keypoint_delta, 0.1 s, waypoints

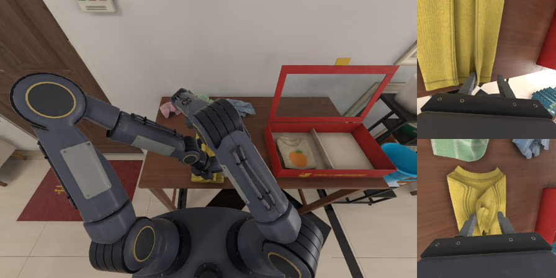R -3 607 483, 46 89 1, 89 -46 -1, 50. L 39 614 254, 46 89 0, 89 -46 -1, 50. Base. Head 0 54. Camera 649, 0 81 58, 100 0 0

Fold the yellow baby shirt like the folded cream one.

R520491500459506500479520500 L515491499478521502462506502 B500500500 E504500
